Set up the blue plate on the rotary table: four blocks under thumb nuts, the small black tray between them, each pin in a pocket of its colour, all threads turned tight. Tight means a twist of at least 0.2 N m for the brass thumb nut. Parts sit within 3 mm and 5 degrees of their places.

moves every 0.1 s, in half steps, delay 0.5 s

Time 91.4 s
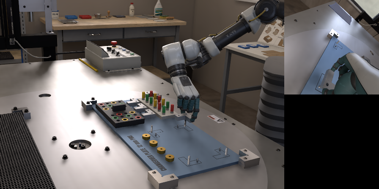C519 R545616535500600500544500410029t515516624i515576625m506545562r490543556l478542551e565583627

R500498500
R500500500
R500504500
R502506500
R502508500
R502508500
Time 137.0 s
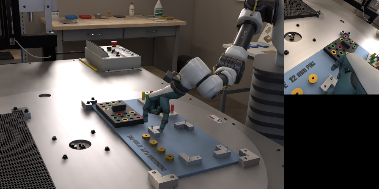C519 R514616519487598484423500563037t515511624i515582625m506544573r490541564l478539558e587583575

R487502479514448497500
R493510482514452499500
R495518486510462500500
R498518492506474500500
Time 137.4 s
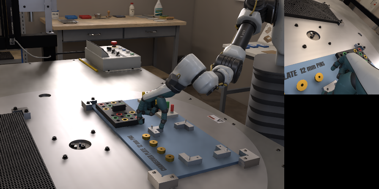C519 R511615515496599490406500533037t515511624i515582625m506544574r490541566l478539559e585582576

R500510498502486500500
hold
hold
hold
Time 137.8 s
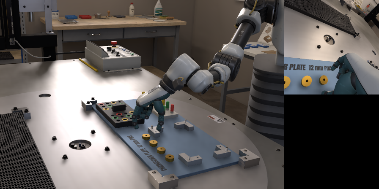C519 R509617512500600498400500504037t515511624i515582625m506544574r490541566l478539559e583581575

R502506502t500510500i500489500
R502516502t500503500i500497500
R502522502t501509499i501491499m500500498r500500498l501500499
R504518502t500503500i500495500m500499500r500499500l501500500
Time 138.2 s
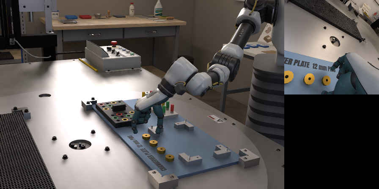C519 R509620511500600500400500495037t515511624i515582625m506544574r490541566l478539559e583581576

R504510502t500503500m500500501r500500501
Rt500499500i499501500m500500501l500500501
Rt500507499i500493499m500500499r500500499l500500499
Rt501513498i501487497m500500497r500500497l500500497
Rt501515497i502485496m500500497
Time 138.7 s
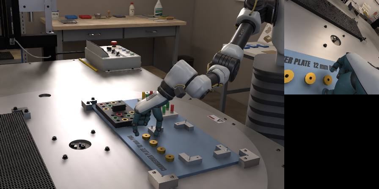C519 R508623511500600500400500496025t515519624i516574625m506544573r490541565l479539559e583582576

Rt500501501i500499501m500500501r499500502l500500502
Ri500502501r499500502l500500502
Rt500504499i500496499m500501500r500501500l500501500
Rt501511497i501490497m500500497r500500497l501500497
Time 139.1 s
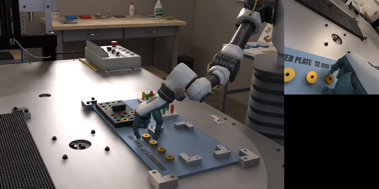C519 R509624511500600500400500496021t515521624i515571625m506543574r491540566l479539559e583582577

R502488502t501513497i502488497r500500497l501500497
R502472502m500500497r500500497l501500498
R502460504500490502500m500500497r500500497l500500498
R504456506500470502500i501488497m500500497l500500498
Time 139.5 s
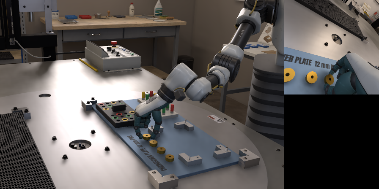C519 R509624511500600500400500496012t515527624i516565625m507543573r490540565l479539559e583582576

R507464514500452500500m500500497r500500497l500501498
R511472523500442498500
R513480531500438500500i501488496m500500497r500501497l500501498
R514488533500436500500
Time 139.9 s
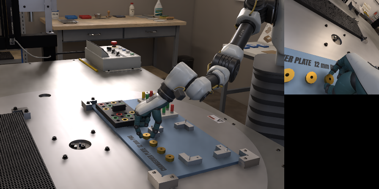C519 R509623511500600500400500496009t516529624i517563625m507543570r490540562l479539556e583582577

R516494535500436500500
R516496535500436500500m500501498r500501499l500501499
R514500535500442500500
R515504531500452498500
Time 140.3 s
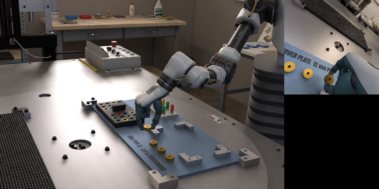C519 R510616514500600500407500464009t516529624i516563625m507544566r490540559l479540553e579589587

R511504523500468498500t501512496m500501500r499501499
R507500512498484498500
hold
hold
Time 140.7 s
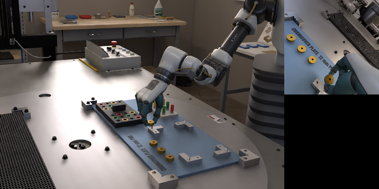C519 R512615520499600500430499429010t516529624i515562625m507544563r490542557l478541551e573593602

hold
hold
hold
R502496502
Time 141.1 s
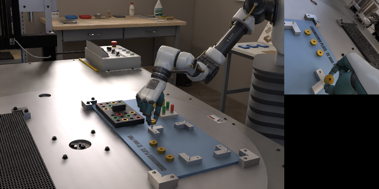C519 R513617524500600500445500417010t516529624i515562625m507545563r490542556l478542551e569593608

R500498502
hold
R502496502
Rt500512497r500501500
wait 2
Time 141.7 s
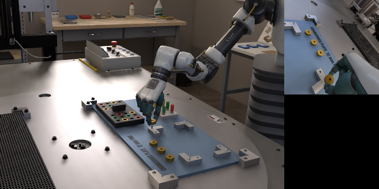C519 R513617524500600500445500417010t516529624i515562625m507545563r490542556l478542551e569593608

R502496500
R500498500
R502500500
R502504500
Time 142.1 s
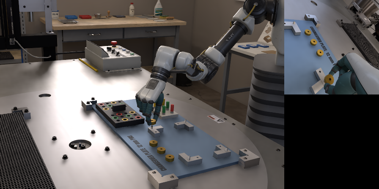C519 R513617524500600500444500417010t515528624i515562625m507545563r490543556l478542551e569593608

R504504500
R502506500
R502506502
R502506502
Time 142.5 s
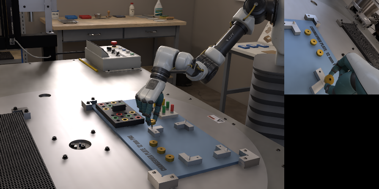C519 R513617524500600500444500417010t515528624i515562625m507545563r490543556l478542551e569593608

hold
hold
hold
Rt500506499i501494499
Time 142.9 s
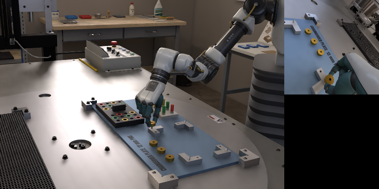C519 R513619524500600500444500417010t515528624i515562625m507545563r490543556l478542551e570593608

Rt500499500i500499500
Rt500498500i500502500
Rt500496500i500504500
Rt500496500i500504500
Rt500498500i500504500m500500501r500499501l500500501
Rt500499500i500504500m500499505r500498503l501498503
Rm500498507r500497504l501497504
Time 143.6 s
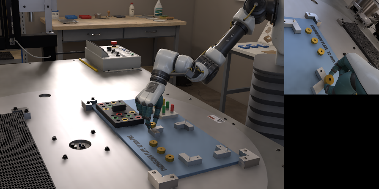C519 R513619524500600500444500417013t515526624i515563625m507545563r490543556l478542551e570593608

R508496506t500499500i500502500m500498508r500499506l500499504
R513498515m499500506l500500503
R509498524r500499503
R498496532r500500502l501500502
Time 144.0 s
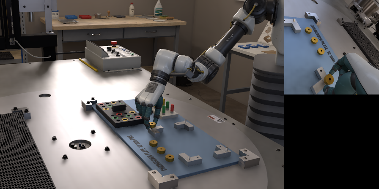C519 R513620524500600500444500417018t515523624i515569625m507545565r490542557l478541552e570593608

R496496538m500500501r500500502
R506498542502500500500r500500502l500500502
R524496535i500493500
R541496522i500492500
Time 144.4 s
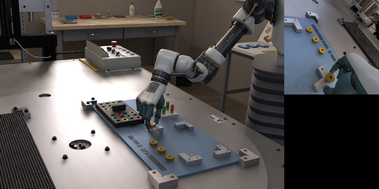C519 R514620526500600499444500417021t515523624i515573625m506544573r490540563l478540557e570594611

R546496498i500492500
R539498472i501494499
R520498457
R494498456i500501500
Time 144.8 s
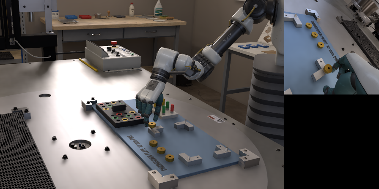C519 R514620533500600500444500417022t515522624i514575626m506544574r490540566l478540559e567594620

R475498469i500504501
R463498486i499508501
R462498508i499510501
R465498528i498512501
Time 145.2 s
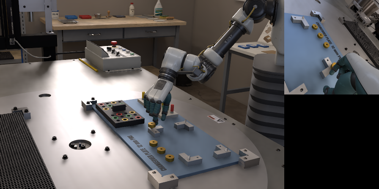C519 R521620532500600500444500417017t515522624i515566625m506543574r490540566l478540559e570596620

R478498543i498505501
R502496546i498499500
R524494537i499497500
R543494520i499496500
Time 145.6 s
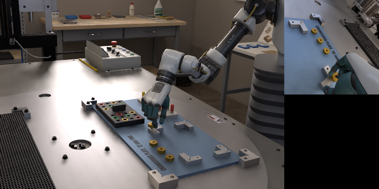C519 R517620525501600500445500416019t515522624i517570625m506544574r490540566l478540559e570595611

R544496496i500495500
R538498470i501494499
R518500457i501497499
R496500454
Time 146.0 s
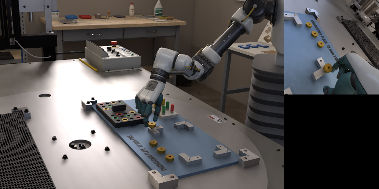C519 R514620534500600500444500417023t515522624i514576626m506544574r490540566l478540559e567594620

R476500467i500504501
R463500484i499507502
R460500506i498509502
R463498526i497510502
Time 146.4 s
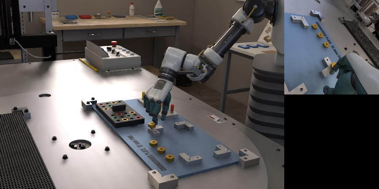C519 R521620531500600500444500417018t515522624i515566624m506543574r490540566l478540559e571597617

R478498543i498504500
R502496546i499498499
R524494535i500497499
R541494518i500497500
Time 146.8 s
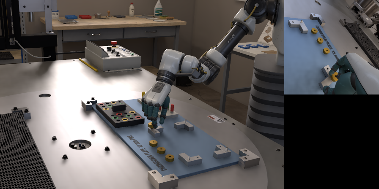C519 R518620525501600500445500416018t515522624i517567625m506544574r490540566l478540559e571595611

R544496494i500497500
R539498470i501497500
R520500455i501498500
R494500454
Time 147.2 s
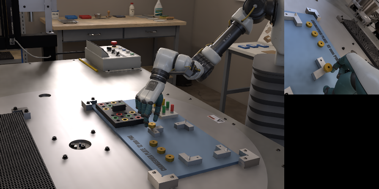C519 R514620534500600500444500417022t515522624i514575626m506544574r490540566l478540559e567594621

R474500467i500504500
R461500486i499507501
R460500506i498509501
R463498526i497510501
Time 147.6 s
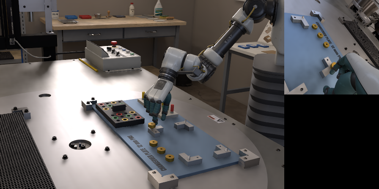C519 R521620532500600500444500417019t515522624i515568625m506543574r490540566l478540559e570596620

R480498541
R502496546i499498500
R524494533i500496500
R541494518i500496500
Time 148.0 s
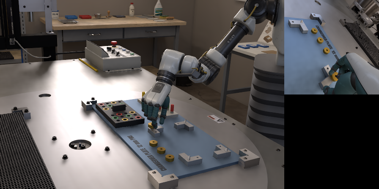C519 R517620526501600500445500416021t515522624i516573626m506544574r490540566l478540559e570595611

R544496494i501495500
R539500470
R518500455i501498500
R494500454i501501500
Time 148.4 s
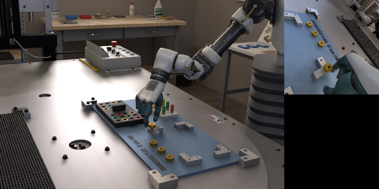C519 R514620534500600500444500417022t515522624i514576626m506544574r490540566l478540559e567594621

R474500467i500504500
R463500484
R462498494i498508501
R466498494i498509501
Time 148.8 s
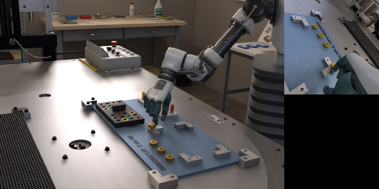C519 R521620531500600500444500417018t515522624i515567625m506543574r490540566l478540559e571597617

R478498493i498505500
Ri499501500
R502494496i500498500l501499500
Ri500497500
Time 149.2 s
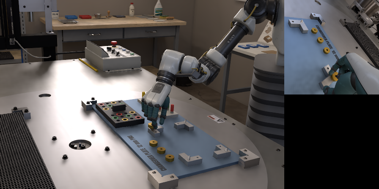C519 R517620525501600500445500416020t515522624i517570625m506544574r490540566l478540559e571595611

hold
Ri500498500
hold
R506496506
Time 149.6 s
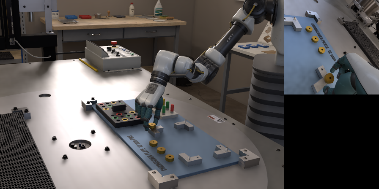C519 R513621525500600500444500417021t515522624i515574625m506544574r490540566l478539559e570594608

R511494515
R509494524
R498494532
R496496538
R506498542500500500500i500494499
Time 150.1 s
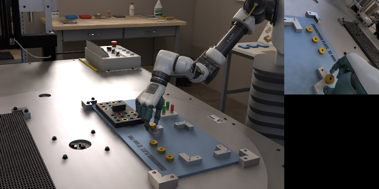C519 R513621524500600500445500417020t515522624i515572625m506544574r490540566l479539559e570594608

R524498537i500492499
R541496522i501491499
R546496498i501492499
R539496472
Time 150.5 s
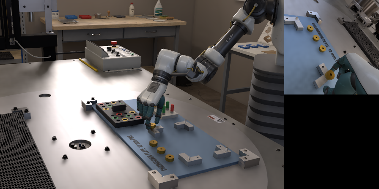C519 R514620528500600500445500417023t515522624i515577626m506544574r490540566l479539559e568594615

R518498459i500499500
R494498458i500502501
R475498471i500504501
R465498488i499507501
